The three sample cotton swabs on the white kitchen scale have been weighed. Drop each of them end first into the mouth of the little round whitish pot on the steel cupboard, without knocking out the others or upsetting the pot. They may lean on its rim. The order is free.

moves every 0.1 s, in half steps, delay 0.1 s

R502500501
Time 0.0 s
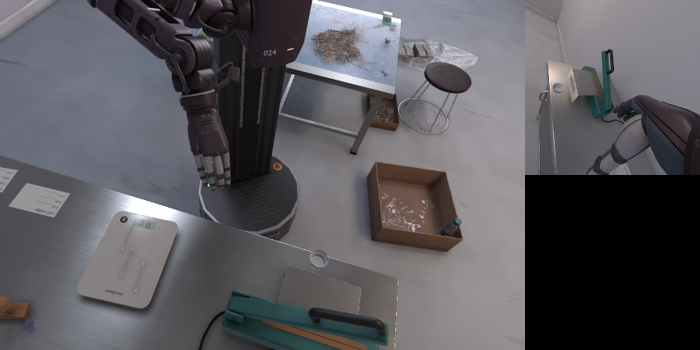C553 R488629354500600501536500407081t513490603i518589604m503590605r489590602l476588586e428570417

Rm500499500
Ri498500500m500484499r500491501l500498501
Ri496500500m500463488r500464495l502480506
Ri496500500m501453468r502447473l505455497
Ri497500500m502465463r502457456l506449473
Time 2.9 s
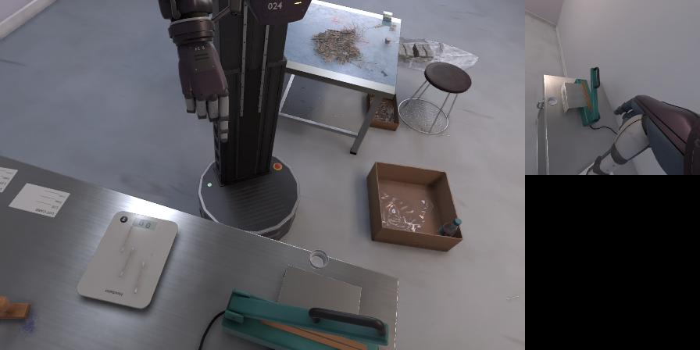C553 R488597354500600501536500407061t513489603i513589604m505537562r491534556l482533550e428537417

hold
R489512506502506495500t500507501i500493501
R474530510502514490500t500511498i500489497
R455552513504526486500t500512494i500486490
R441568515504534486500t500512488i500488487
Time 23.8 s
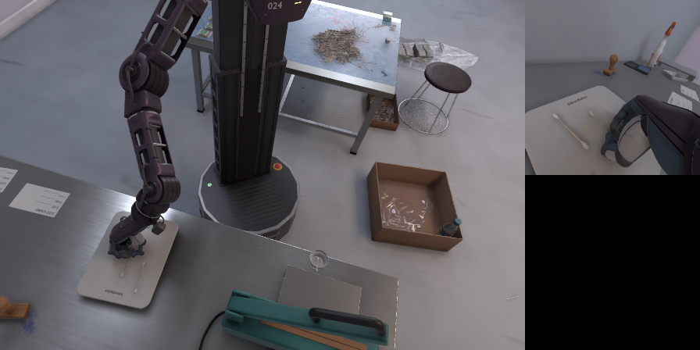C553 R436695331506592461401500485000t515530591i515547592m505536562r492534556l482533550e443626412

Rt500503500i501496499
Rt500504500
Rt500504500
Rt500504500
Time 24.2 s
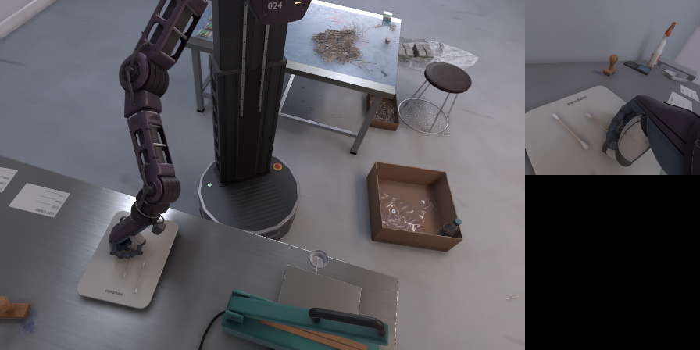C553 R436695331506592461401500485000t515533591i516543592m505536562r492534556l482533550e443626412

Rt500501499i500498499
Rt500501498i500497498m500500498r500500498l500500498
Rt500502498i500496498m500500497
Rr500500497
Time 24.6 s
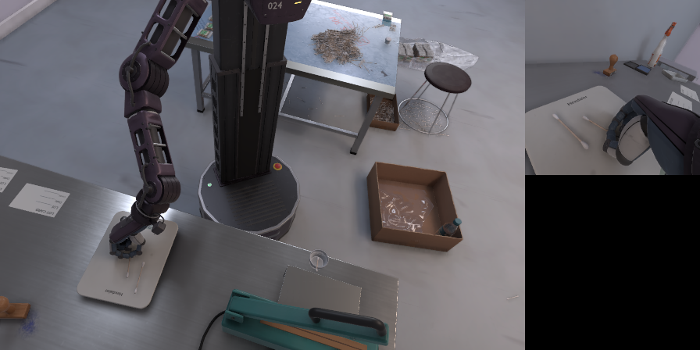C553 R436695331506592461401500485000t514533591i516544592m505536562r492534555l482533549e443626412

Rm500500497l500501498
hold
Rr500501499
hold
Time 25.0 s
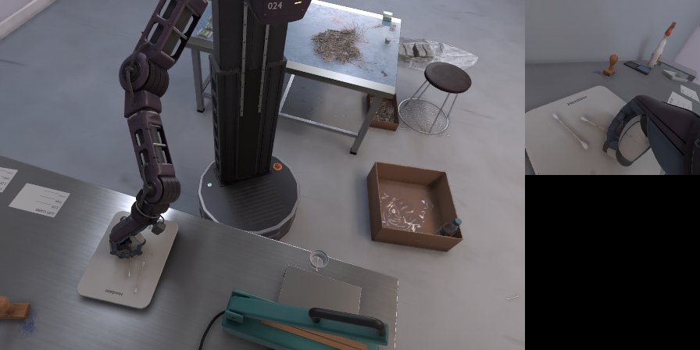C553 R436695331506592461401500485000t514533590i516543592m506537558r492533552l482534547e443626412

hold
R501496503502494501500
R503490503504486500500
R507482503508476501500
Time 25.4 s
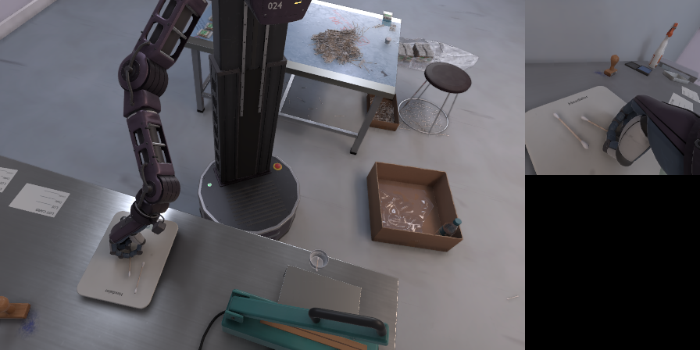C553 R436694331507593463402500480000t514533590i516543592m506537558r492534552l482534546e441625413

R512478503512468503500
R515476505514464504500
R522476505513464506500
R528478506512464508500
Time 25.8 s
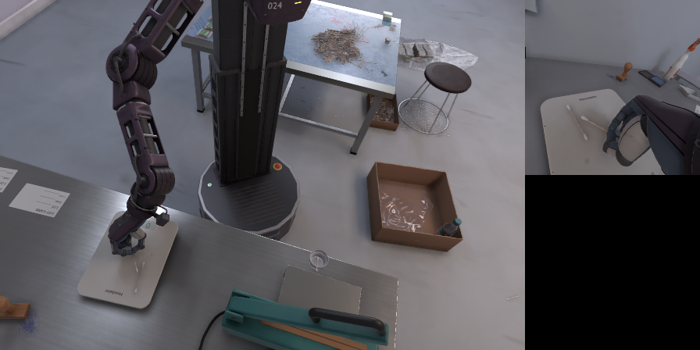C553 R439689332512596474410500456000t514533590i516543592m506537558r492534552l482534546e435621414

R534480507510462507500
R541480507510462507500
R545480507512464508500
R550480505511464509500
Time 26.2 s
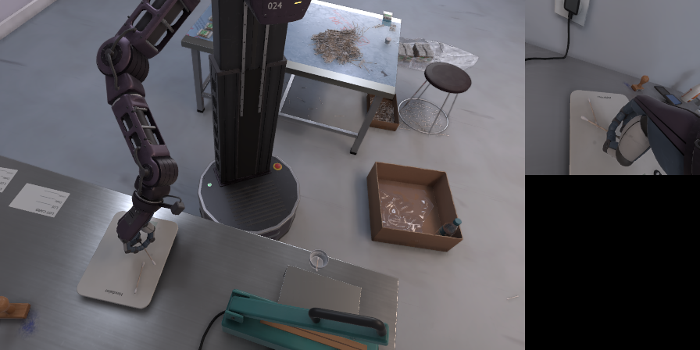C553 R446686334513598484423499436000t514533590i516543592m506537558r492534552l482534546e433618414

R555482505509462509500e497484488
R558484507508462510500
R561484506508462510500
R567484506508462510500
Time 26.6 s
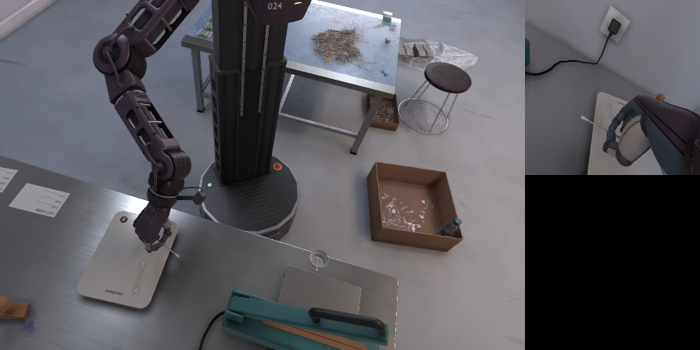C553 R459682335507600495447500415000t514533590i516543592m506537558r492534552l482534546e433616411

R570484505506464511500
R573486504506464511500
R576486501505462513500
R576488501503462512500
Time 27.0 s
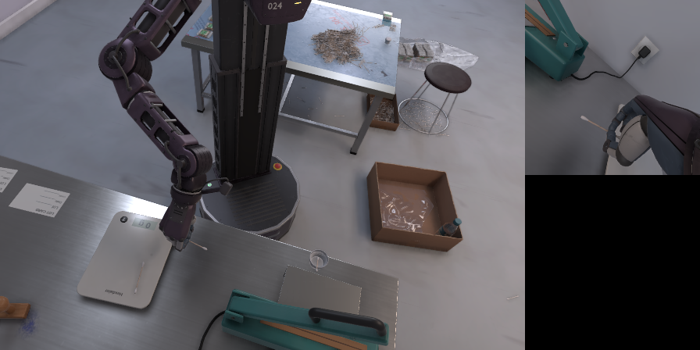C553 R474679336499600500472500404000t514533590i516543592m506537558r492534552l482534546e437616407

R579490500503462512500
R580490499501464513500
R582490498501464513500e540502474
R580490497501462513500e541498472
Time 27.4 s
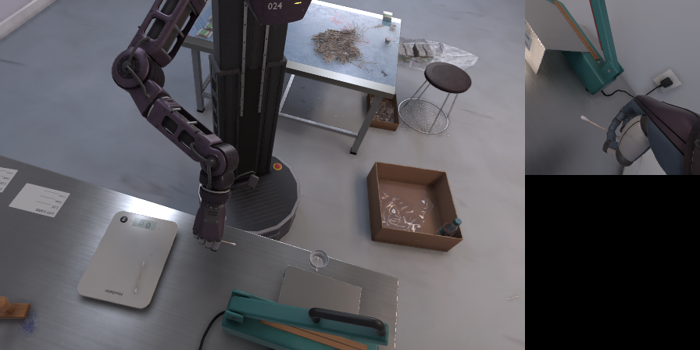C553 R491677335489599500499500400000t514533590i516543592m506537558r492534552l482534546e445618402

R582490498499462513500
R580490497497462512500
R581492495497462512500
R578494493496464514500
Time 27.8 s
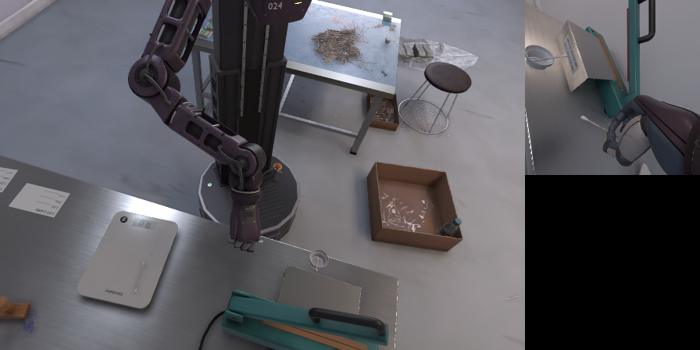C553 R507675334480598494528500404000t514533590i516543592m506537558r492534552l482534546e455618397

R578494493494464513500
R576494492494462513500
R571498493494462513500
R568498491493462510500
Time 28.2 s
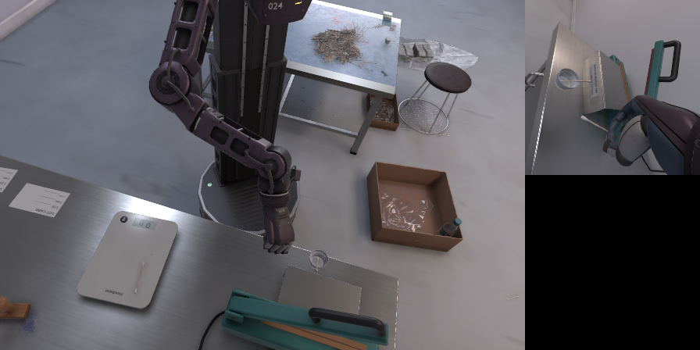C553 R523675331474595484553501415000t514533590i516543592m506537558r492534552l482534546e466618394

R564498489491462509500
R560500490490462508500
R555502490490464508500
R551504490490464508500e535488490
